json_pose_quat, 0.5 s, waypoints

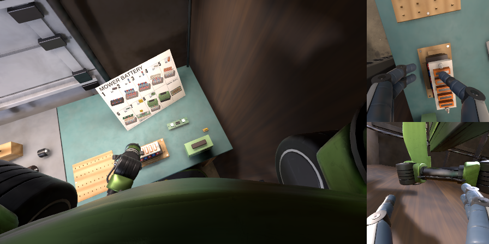R -2 -227 1275, -13 -2 99, -99 3 -13, 126, tips 0 -75 146, 12 74 147, -12 74 147. L 245 198 973, 0 9 -100, 100 -1 0, 44, tips 0 30 145, 12 -31 147, -12 -30 146. Base. Head -7 68. Camera 84 -7 1794, 37 -4 -93, -12 -99 0
{"right": {"position": [-0.002, -0.227, 1.275], "rotation": [0.714, -0.039, -0.054, 0.697], "gripper": 0.126, "thumb": [0.000, -0.075, 0.146], "index": [0.012, 0.074, 0.147], "middle": [-0.012, 0.074, 0.147]}, "left": {"position": [0.245, 0.198, 0.973], "rotation": [0.032, -0.710, -0.703, -0.033], "gripper": 0.044, "thumb": [0.000, 0.030, 0.145], "index": [0.012, -0.031, 0.147], "middle": [-0.012, -0.030, 0.146]}, "base": [0.000, 0.000, 0.000], "head": [-0.120, 1.191]}

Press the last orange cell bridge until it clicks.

{"left": {"position": [0.243, 0.199, 0.956], "rotation": [0.036, -0.710, -0.703, -0.029], "gripper": 0.046, "thumb": [0.000, 0.033, 0.147]}, "head": [-0.137, 1.174]}
